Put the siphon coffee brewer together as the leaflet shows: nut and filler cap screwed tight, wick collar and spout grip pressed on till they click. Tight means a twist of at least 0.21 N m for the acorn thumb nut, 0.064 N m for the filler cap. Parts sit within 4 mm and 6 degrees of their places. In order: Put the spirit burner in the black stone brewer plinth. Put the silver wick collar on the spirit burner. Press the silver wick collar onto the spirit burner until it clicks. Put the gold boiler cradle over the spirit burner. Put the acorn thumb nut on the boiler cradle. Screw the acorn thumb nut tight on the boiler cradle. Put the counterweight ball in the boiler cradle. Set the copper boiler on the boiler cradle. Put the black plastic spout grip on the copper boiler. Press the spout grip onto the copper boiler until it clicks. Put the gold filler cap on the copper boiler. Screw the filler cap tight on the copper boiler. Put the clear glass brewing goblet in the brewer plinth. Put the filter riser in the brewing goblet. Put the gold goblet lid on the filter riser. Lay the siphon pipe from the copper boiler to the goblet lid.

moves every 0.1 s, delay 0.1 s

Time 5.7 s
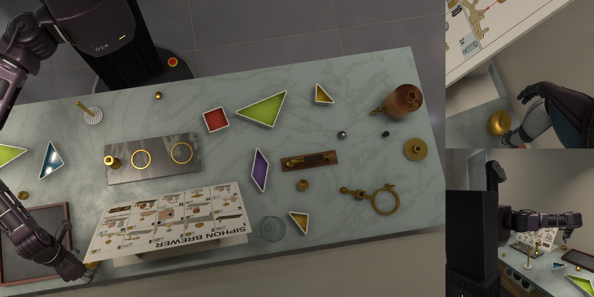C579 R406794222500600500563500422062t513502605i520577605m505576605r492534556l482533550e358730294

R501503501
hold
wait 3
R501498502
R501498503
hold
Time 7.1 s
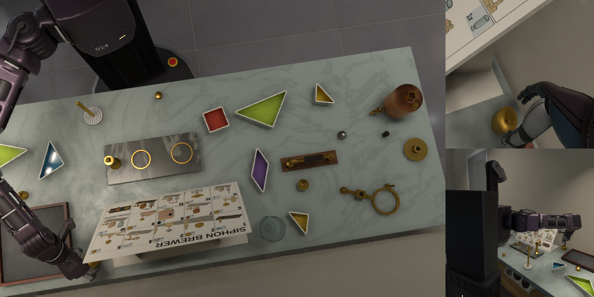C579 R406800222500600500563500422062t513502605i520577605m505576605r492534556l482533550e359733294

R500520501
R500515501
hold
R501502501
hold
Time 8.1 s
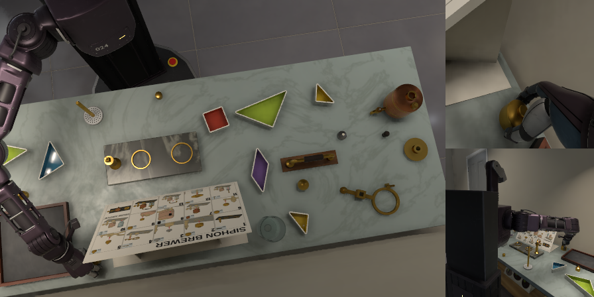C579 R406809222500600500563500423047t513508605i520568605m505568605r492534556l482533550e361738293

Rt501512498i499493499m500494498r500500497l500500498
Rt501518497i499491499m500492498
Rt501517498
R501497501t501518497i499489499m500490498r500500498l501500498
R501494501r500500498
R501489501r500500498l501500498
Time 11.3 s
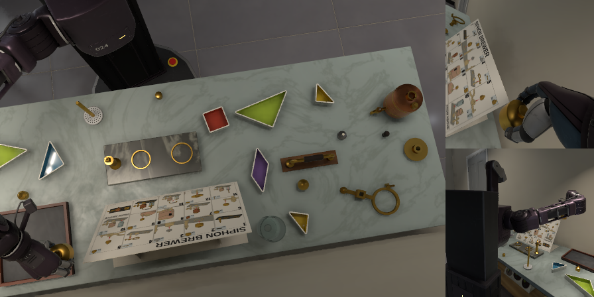C579 R412736235500600500572500430043t512510604i520566605m505566605r491536547l482535542e353708300

R524514553501486500500e485504508
R524517552501487500500e488505506
R523521551501487500500
R523523549501487499500
R522527548501487499500
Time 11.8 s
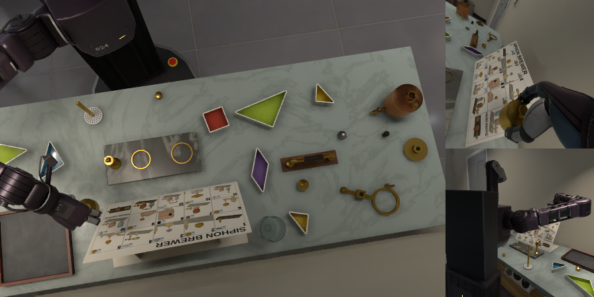C579 R424743261499600499586500449043t512510604i520566605m505566605r491536547l482535542e346709303

R521531546501488500500
R520535545501489500500
R520538542501489500500e506506494
R518541538501490499500e508506493
R515544534500491499500
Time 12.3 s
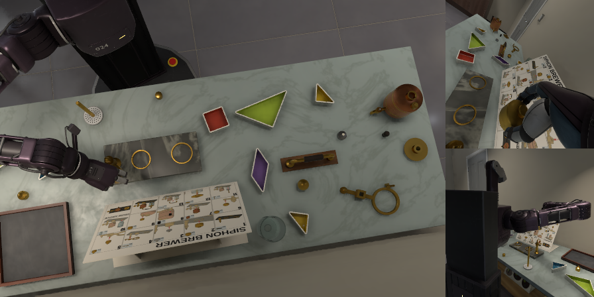C579 R434760284499600500595501468043t512510604i520566605m505566605r491536547l482535542e347713302

R513548529500493500500
R511551524501494500500
R508551518501495500500
R505547512
R503540507t503519497
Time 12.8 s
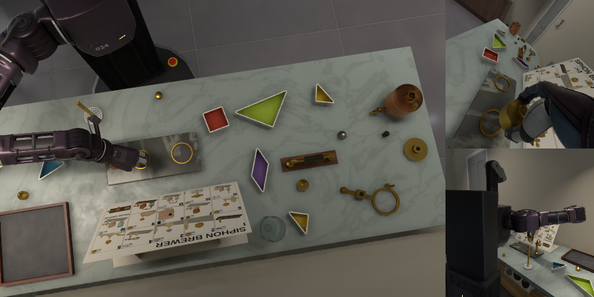C579 R441785297499600500598501480043t512510604i520566605m505566605r491536547l482535542e354722296

R501530504
R501518502
R501507501
R501501501500499500500
hold
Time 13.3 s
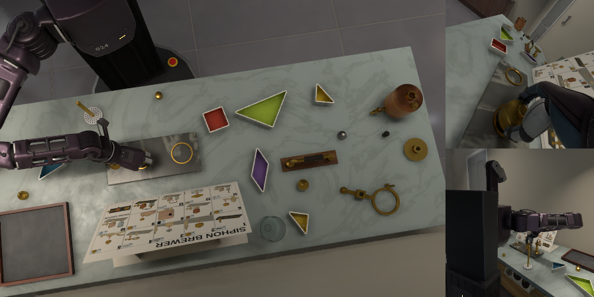C579 R441799299500600500598500481043t514510604i520566605m505565605r491536547l482535542e357730294

R500499501
Rt500519497
hold
hold
R500500500
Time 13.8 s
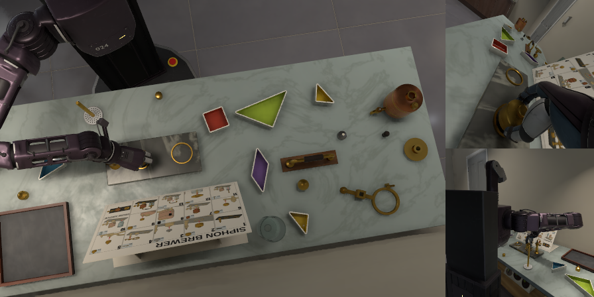C579 R441799299500600501598501482043t513510604i520566605m505565605r491536547l482535542e357730294

hold
hold
hold
R502502501
R502504501
R502507501
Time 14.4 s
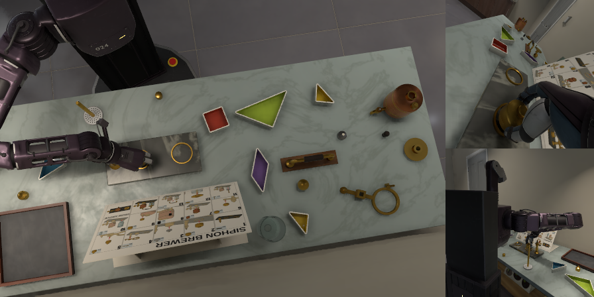C579 R441800299500600501598501482043t513510604i520566605m505565605r491536547l482535542e357730294

R501507501e503502499
R500506501
R500505501
hold
R501501501499500500500
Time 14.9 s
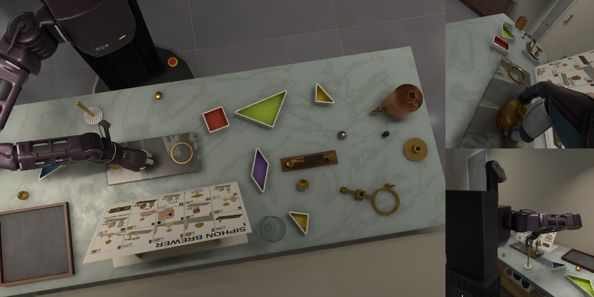C579 R442803299500600501598500482043t513510604i520566605m505565605r491536547l482535542e358732294

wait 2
Rt500514498i500493499m500494499
Rt500505500i500498500m500498500
Rt500499500i500501500m500501500
Rt500497500i500503500m500503500
Rt500495500i500505500m500505500
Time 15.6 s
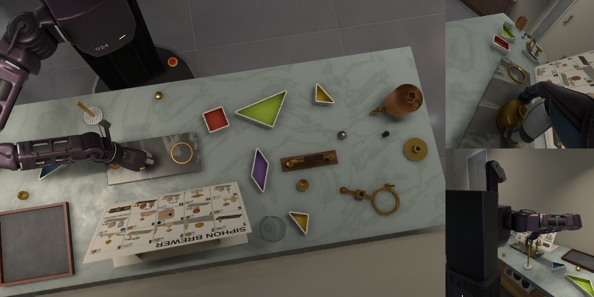C579 R442803299500600500598500481046t513508604i520567605m505566605r491536547l482535542e358732294

Rt500492500i500510500m500511500r500500501l500499503
Rt500495500m500508500r500498505
Ri500505500r500499504l501498505
Rl500499502
Rr500499503l501498503
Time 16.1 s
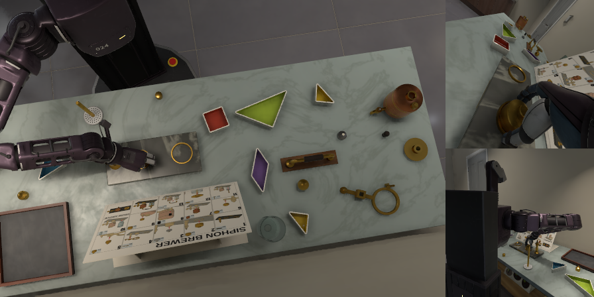C579 R442804299500600500598500481063t513502604i520577605m505576605r491535551l482533546e358732294

hold
Rr500499503
Rt500501500l500500501
R500498501
R500491501r500500501l500501501
R500482501t500507500i500494500m500494500
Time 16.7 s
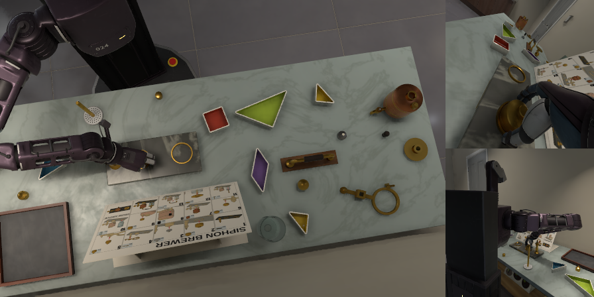C579 R442803299500600500598500482062t513502604i520577605m505576605r491533555l482532549e358732294

R501473501t500503500i499499500m500499500
R502468502t500509500i499496500m500496500r500501499
R508473505t500505500i500495500m500495500r500501500
R517482511t500505500i500495500m500495500
R529494517t500503500i500495500m500495500r500500501e532497489
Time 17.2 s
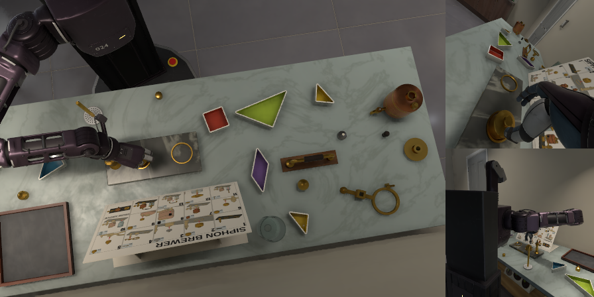C579 R443790300500600500598500481048t513510604i520571605m505570605r491534555l482533550e357725294

R538504522t500501500i500499500m500499500e544502486
R542511525t500508499i500496499m500496499r500500499l500500499
R543515526t500501500i500497500m500498500r500499500l501500500
R539517524500500499500t500506500i500496500m500496500r500500499
R533517520t500498501i500500501m500500501r500500501l500500501
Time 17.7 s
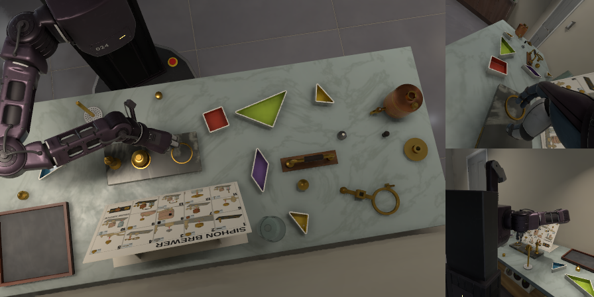C579 R463794312499600500598501482038t513515604i520566605m505566605r491534555l482533549e380728288

R523514514t500498500
R515511510i500501500m500501500
R507506505
hold
hold
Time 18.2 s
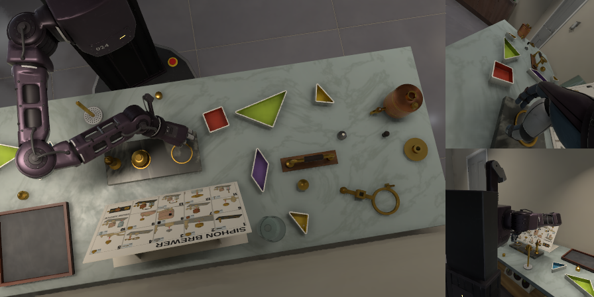C579 R472800317500600500598500481040t513513604i520566605m505565605r491534556l482533550e393736288

hold
B500502499
B501507496
B501516491
B502525486
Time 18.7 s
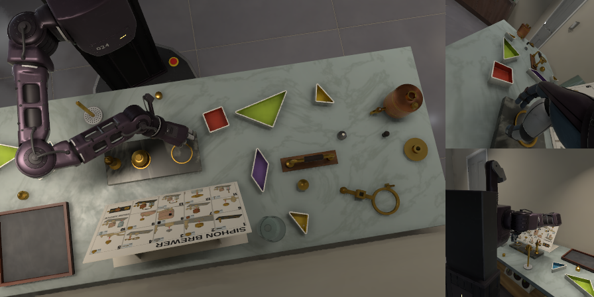C579 R473799317500600500598500481040t513513604i520566605m505565605r491534556l482533550e394736289

B503533481
B505540477
B505547473
B506553469
B507559466
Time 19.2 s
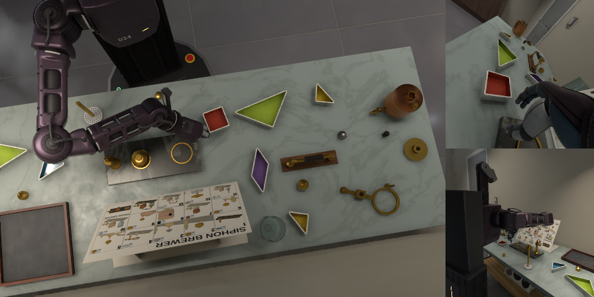C579 R485800320500600500596500473040t513513604i520566605m505565605r491534556l482533550e403736298

B508563464
B508567462
B508570460
B508572458
B509572458
